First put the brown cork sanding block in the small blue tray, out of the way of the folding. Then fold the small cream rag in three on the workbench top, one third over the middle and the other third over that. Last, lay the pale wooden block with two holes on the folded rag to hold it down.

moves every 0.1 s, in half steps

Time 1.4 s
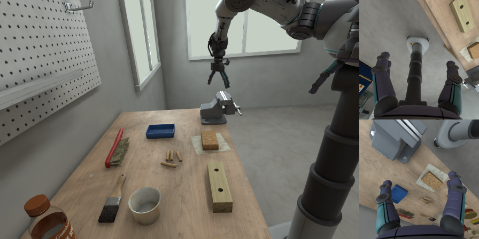C526 R537556450500600500568500426083t500450596i508549597m492549597e544477408 L572532331500600500433500574083t500550596i508451597m492451597e621475310

hold
R495496485504494499500t500502501i500499501m500499501
R488488462510484499500t500510503i500492502m500492502
R481482435516472497500t500501500i500498500m500498500
R476476413520462496500t500507502i500494502m500494502
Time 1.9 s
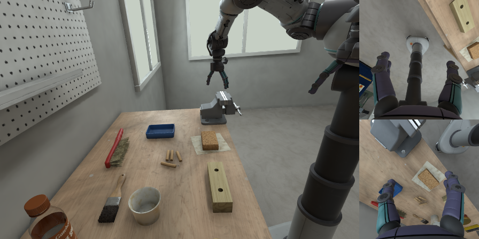C526 R534553440501600508578504437079t500455598i508545598m492545598e546476398 L572532331500600500433500574083t500550596i508451597m492451597e621475310

R471474402523458495500t500517502i500487502m500487502
R470472398525456492500t500497499i500502499m500502499
R469472397524456490500t500493497i500505498m500505498
R469472397525458488500
R471474404523460486500e555516449
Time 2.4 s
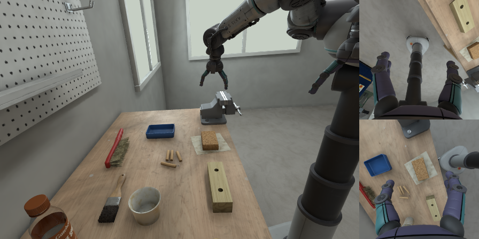C526 R526546413502595532596507474081t500453596i508546598m492546598e563481371 L572532331500600500433500574083t500550596i508451597m492451597e621475310

R474478414521464487500e538500473
R479480427517470488500e524500484
R483484440513476489500
R488490464508484493500
R495494485
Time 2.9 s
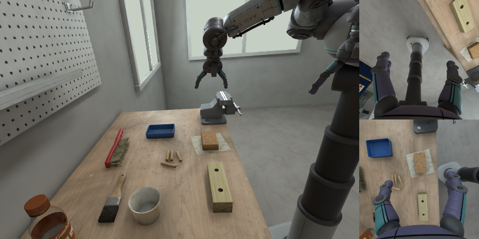C526 R521542398502590544600500497083t500452596i508547597m492547597e570483366 L572532331500600500433500574083t500550596i508451597m492451597e621475310

R499498498
hold
hold
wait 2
R501508502e500508500 L503506501e500508500
R500520500e500520500 L503518501e500520500
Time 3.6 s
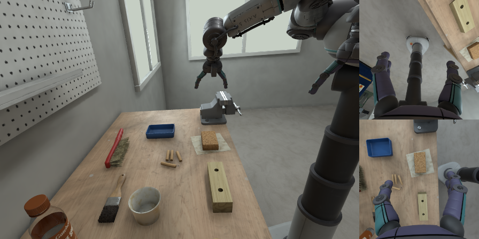C526 R521543398502590544600500496083t500452596i508547597m492547597e570483366 L572532331500600500433500574083t500550596i508451597m492451597e621475310

R500532500e500534500 L500532500e500532500
R500542500e500542500 L500542500e500540500
R500552500e499548498 L500552500e497548499
R502550499e499546498 L500550500e497546499
R500540500e500540500 L500542500e500540500
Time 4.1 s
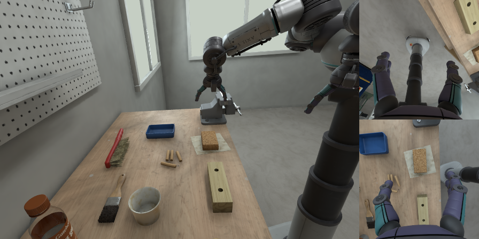C526 R521554398502590544600500496083t500452596i508547597m492547597e570494365 L572544331500600500433500574083t500550596i508451597m492451597e621486310

R501538502e500538500 L501538502e500540500
R501536502e500538500 L501536502e500538500
R500536500e500536500 L502536499e500536500
R500538500e500538500 L502538499e500538500
R500536500e502538499 L500538500e500540500
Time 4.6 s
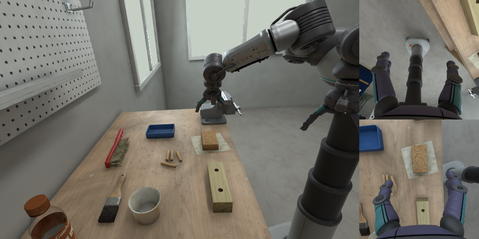C526 R521565398502590544600500496083t500452596i508547597m492547597e570504366 L572554331500600500433500574083t500550596i508451597m492451597e621496310

R502538499e502538499 L500538500e500540500
R502538499e500538500 L501538502e500538500
R501536502e500538500 L501536502e500538500
R501536502e500538500 L500536500e500538500
R500538500e500538500 L500538500e500538500
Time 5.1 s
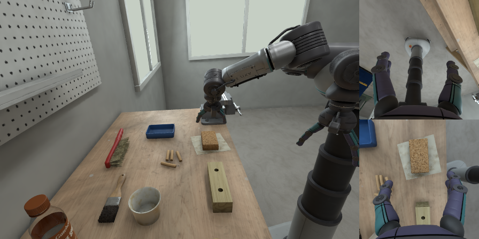C526 R521575398502590544600500496083t500452596i508547597m492547597e570515365 L572564331500600500433500574083t500550596i508451597m492451597e621506310

R500538500e500538500 L500538500e500538500
R500532500e501536502 L500532500e503536501
R501522502e503530501 L502522499e504530501
R500510500 L503510501
hold
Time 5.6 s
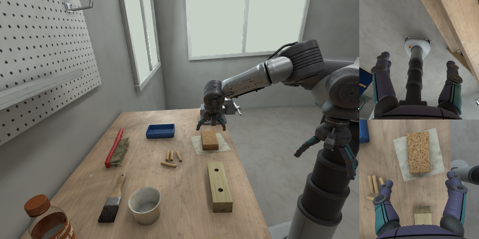C526 R521582398502590544600500496083t500452596i508547597m492547597e570523366 L572572331500600500433500574083t500550596i508451597m492451597e621515310

L500500500
hold
hold
R502524512t500502500i500500499m500500499
R502548525503502501500t500505500i500496499m500496499
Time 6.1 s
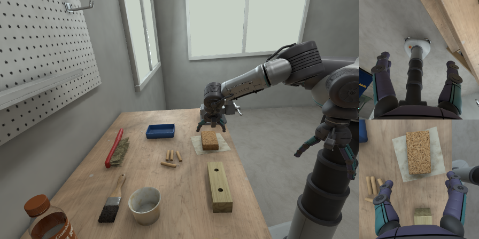C526 R521585400502590544600500496082t500453596i508546597m492546597e569523366 L572572331500600500433500574083t500550596i508451597m492451597e621514310

R502562531i500496500m500496500
R502564531502502499500t500512502i500492502m500492502
R503558528t500499500i500499500m500499500
R502550525t500506501i500494501m500494501
R502542518t500516501i500485501m500485501
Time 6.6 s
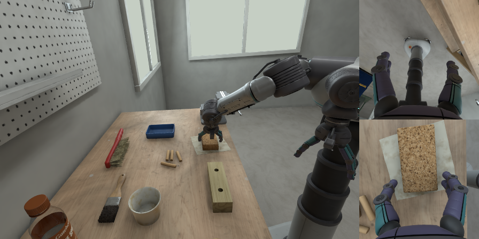C526 R521600407503589545600500495067t500461597i508539598m492539598e563532367 L572572331500600500433500574083t500550596i508451597m492451597e621514310

R500534515t500498499i500502499m500502499
R501520508
Rt500490498i500508499m500508499
Rt500495499i500504499m500504499
hold
Rt500505500i500499500m500499500
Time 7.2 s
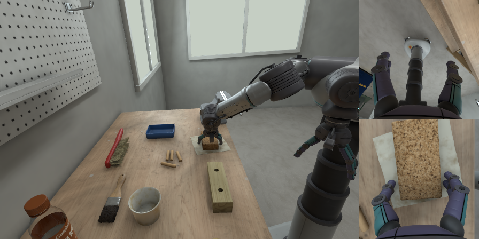C526 R521604409502589545600500495075t500457596i508542597m492542597e562535368 L572572331500600500433500574083t500550596i508451597m492451597e621514310

Rt500508500i500495500m500495500
Rt500506500
Ri500495500m500495500
Ri500495500m500495500
Ri500495500m500495500
Rt500501500i500495500m500495500
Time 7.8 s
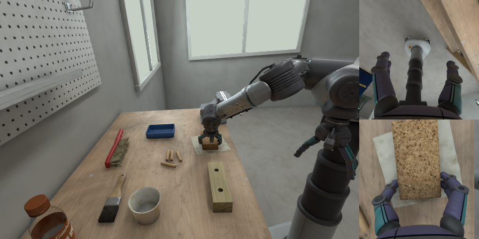C526 R521604408502589545600500495061t500463596i508535597m492535597e562534368 L572572331500600500433500574083t500550596i508451597m492451597e621514310

Rt500503500i500495500m500495500
Rt500498500i500499500m500499500
Rt500505500i500496500m500496500
Rt500512500i500492500m500492500
Rt500517500i500489500m500489500
R500494500i500488500m500488500
R500472500t500516499i500486499m500486499
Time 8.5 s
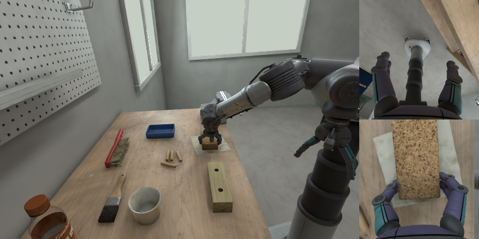C526 R521604408502589545600500495058t500464596i508533597m492533597e562534368 L572572331500600500433500574083t500550596i508451597m492451597e621514310

R499448503503498501500t500516499
R487432512501490502500
R472430524500478500500
R451452539499462498500
R435478552499446496500
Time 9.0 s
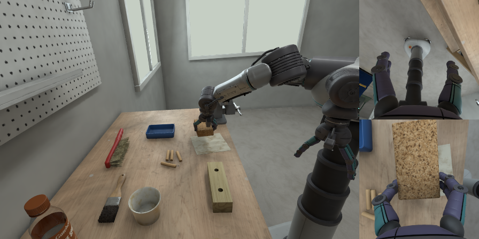C526 R515589413495589545599500511057t500464596i508533597m492533597e561525371 L572572331500600500433500574083t500550596i508451597m492451597e621514310

R428494559497438497500e445470570
R428498557497438499500e448470580
R430498552497438499500e453478582
R432496549497438499500e459488580
R435496546497438497500e464496579
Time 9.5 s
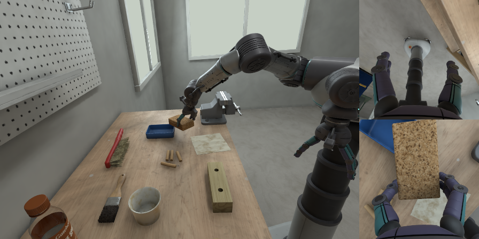C526 R496588427475591534578499563057t500464596i508533597m492533597e548519391 L572572331500600500433500574083t500550596i508451597m492451597e621515310

R439498545497438497500e469502581
R443498544497438499500e474508582
R446498540497438499500e478516583
R450498535497438499500e482526575
R456498533499442498500e482538569
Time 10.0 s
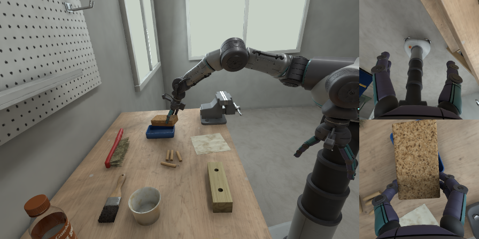C526 R480588438463592513532500595057t500464596i508533597m492533597e541522413 L572572331500600500433500574083t500550596i508451597m492451597e621515310

R464502526499450498500
R475508521499462498500
R485518513498480501500
R494526506
R499518503
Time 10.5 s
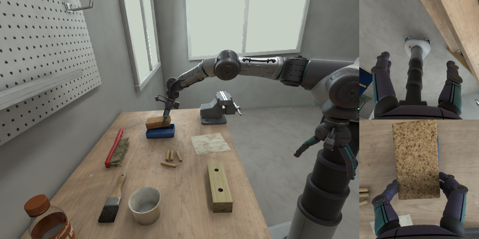C526 R474591443462593501505501600057t500464596i508533597m492533597e539532423 L572572331500600500433500574083t500550596i508451597m492451597e621515310

R500506500500500500500
hold
hold
R500514500502500499500
R499526498
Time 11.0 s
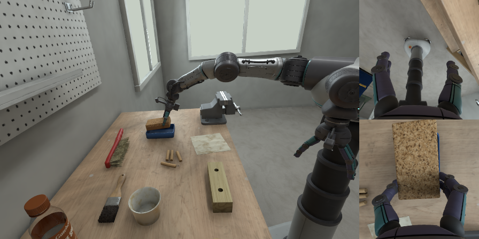C526 R474593443462593502504500600057t500464596i508533597m492533597e539534423 L572572331500600500433500574083t500550596i508451597m492451597e621515310

R502528499
R502524499
R500522500
R500518500
R500510500
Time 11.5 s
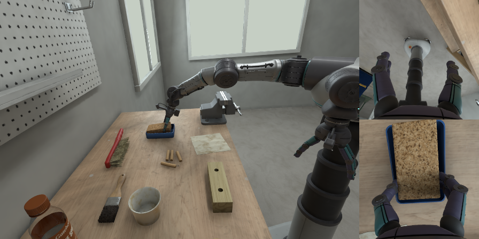C526 R474600443462593502504500600057t500464596i508533597m492533597e539539424 L572572331500600500433500574083t500550596i508451597m492451597e621515310

hold
hold
Rt500512500i500490500m500490500
Rt500504500i500497500m500497500
Rt500499500i500501500m500501500
hold
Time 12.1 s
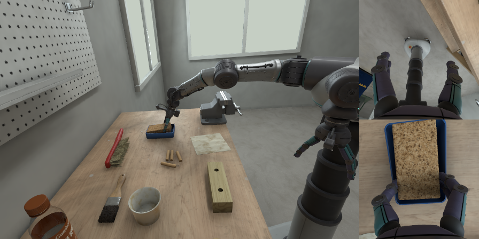C526 R474600442462593502504500600060t500463596i508534597m492534596e539540424 L572572331500600500433500574083t500550596i508451597m492451597e621515310

Rt500499500i500501500m500501500
Ri500501500m500501500
Rt500497500i500503500m500503500
Rt500496500i500503500m500503500
Rt500497500i500503500m500503500
hold
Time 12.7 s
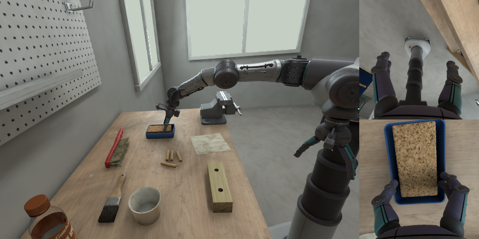C526 R474600442462593502504500600065t500461596i508538597m492535597e539540424 L572572331500600500433500574083t500550596i508451597m492451597e621515310

Rm500504500
Rt500497500
R502496499m500505500
R506472498t500496499m500505499
R515446495499500498500
R543436490501498491500t500501500m500501500
R572440481501494485500t500503500m500499500
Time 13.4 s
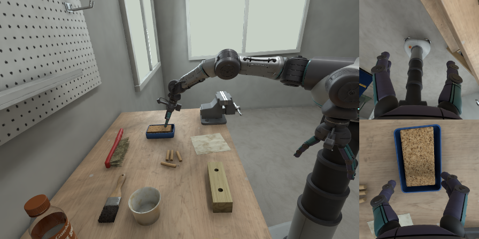C526 R478591441465594502504499600070t500457596i508538597m492540596e540528421 L572572331500600500433500574083t500550596i508451597m492451597e621515310

R593466476501490477500
R607496474502488472500
R610516471501488470500t500501500
R607524472501488470500
R593528476500488475500
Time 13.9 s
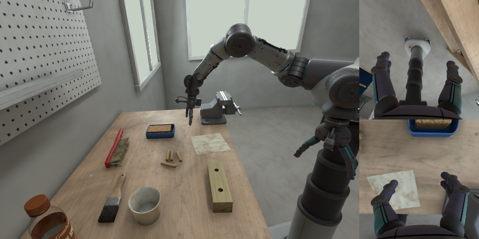C526 R505590434487599501493499600067t500461596i508538597m492539596e547510413 L572572331500600500433500574083t500550596i508451597m492451597e621515310

R576526480500490479500
R556522484499494484500
R541516489500496487500
R522510495
hold
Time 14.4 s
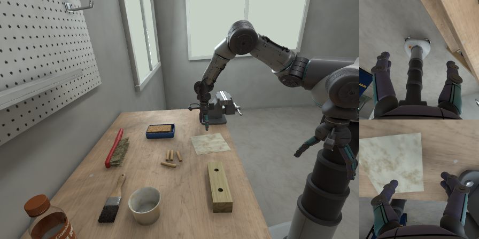C526 R519595431500600500487500599066t500461596i508538597m492539596e548509411 L572572331500600500433500574083t500550596i508451597m492451597e621515310

R500500500
hold
Rt500501500i500498500m500497500
R503504501t500505500i500495500m500494500
R504508501t500508500i500491500m500491500
R504510501t500511500i500489500m500489500
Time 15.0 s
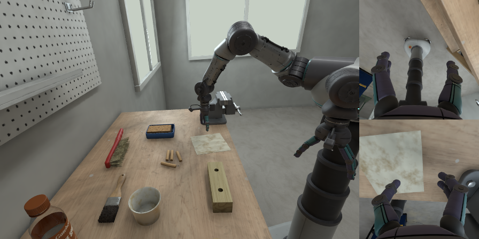C526 R520596431500600500487500599055t500466596i508532597m492532596e547509412 L572572331500600500433500574083t500550596i508451597m492451597e621515310

R504510501t500509500i500488500m500488500
R504510501500502500500t500506500i500488500m500488500
R504510501t500505500i500489500m500488500
R504510501t500505500i500495500m500495500
R504510501t500507500i500495500m500495500
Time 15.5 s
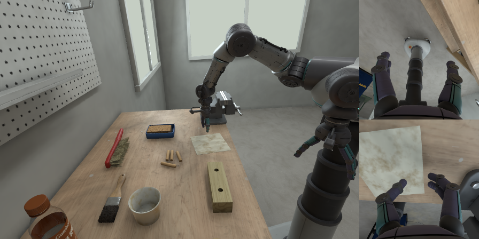C526 R521599431500600500488500599031t500476596i508518597m492518597e547510413 L572572331500600500433500574083t500550596i508451597m492451597e621515310

R504510501t500505500
R504510501t500505500
R504510501500502500500t500505500
R504510501t500504499i500496499m500497499
R504510501t500501500i500499500m500500501
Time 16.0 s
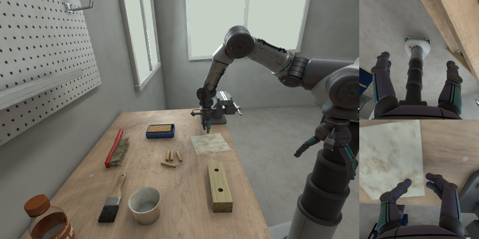C526 R522602431500600500489500599021t500483596i508515596m492515596e546512414 L572572331500600500433500574083t500550596i508451597m492451597e621515310

R506510500t500501500i500501500
R504510501i500502500m500501500
R504510501i500501500
R504512501
R502514499
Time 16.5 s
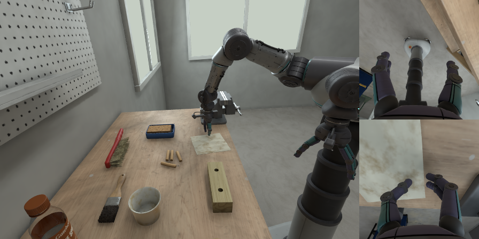C526 R523605431500600500489500599021t500483596i508516596m492516596e545513415 L572572331500600500433500574083t500550596i508451597m492451597e621515310

R500516500501502502500
R500516500
R502510499
hold
R501504502
Rt500499501
Rt500500501i500499501m500499501
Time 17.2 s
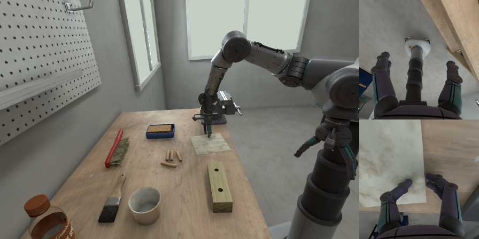C526 R523608431499600500490500599021t500484595i508515597m492516596e544515416 L572572331500600500433500574083t500550596i508451597m492451597e621515310

Rt500503501i500496501m500496501
Ri500495500
Rt500505500i500494500m500495500
Rt500505500i500494500m500494500
Rt500505500i500494500m500494500
Rt500505500i500494500m500494500
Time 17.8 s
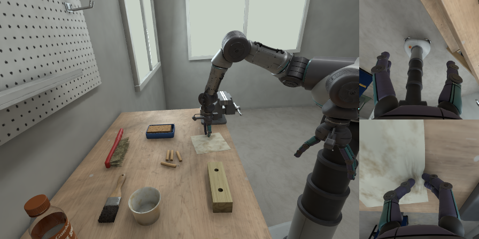C526 R523607431499600500490500599011t500489596i508509597m492512597e544515416 L572572331500600500433500574083t500550596i508451597m492451597e621515310

Rt500505500i500494499m500494499
Rt500505500i500494499m500493499
Rt500505500i500494500
Rt500504500m500495500
Rt500499500i500494500m500495500
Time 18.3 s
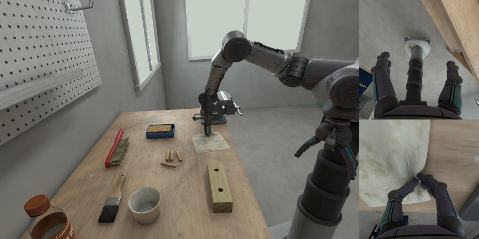C526 R523607431499600500490500599000t500494596i508503598m492506597e544515416 L572572331500600500433500574083t500550596i508451597m492451597e621515310

Rm500495500
Rm500494500
Rm500494499
Rt500504498i500496498m500497498
Rt500508497i500494497m500495497
Re497508490
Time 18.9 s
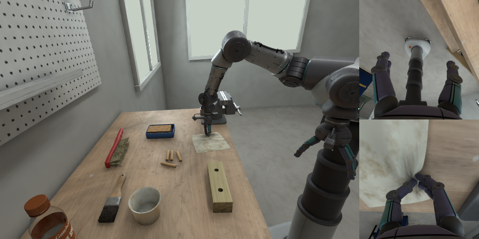C526 R523607431499600501490499600000t500492596i508501597m492502597e544515416 L572572331500600500433500574083t500550596i508451597m492451597e621515310

Re496510482
R501504497503500501500
R501498497513500508500
R503492497526502517500
R505486496535504523500
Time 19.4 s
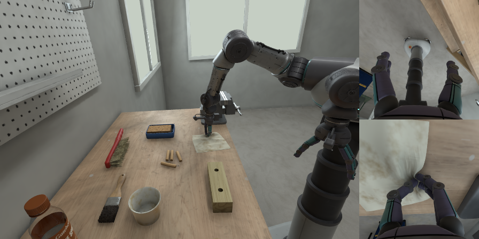C526 R523607431493599510491489599000t500493596i508501598m492502597e545514411 L572572331500600500433500574083t500550596i508451597m492451597e621515310

R504484494537504524500
R504486492535504524500
R505488488535506523500
R506490479535508523500
R506492473537510524500
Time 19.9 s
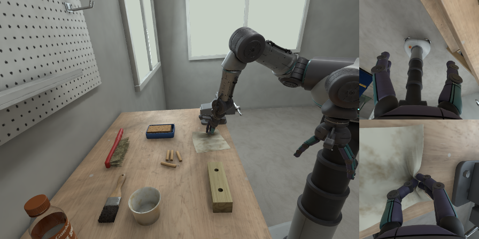C526 R524603429474587542502457590000t500493596i508501598m492502597e548514397 L572572331500600500433500574083t500550596i508451597m492451597e621515310

R505496469536510522500e535544392
R504502465533510519500e538548408
R502510460528508508500e521538449
R501514458522508497500e498520492
R503516463514506485500e476504529
